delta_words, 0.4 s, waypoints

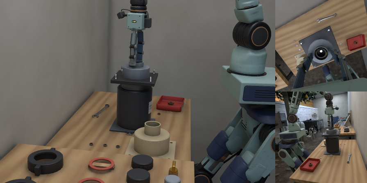R 7 286 1419, 0 100 0, 31 0 95, 72. Camera 571, 1 28 96, 100 -4 0

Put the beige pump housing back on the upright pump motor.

R right 5 up 37 near 20 ccw 2 open 4
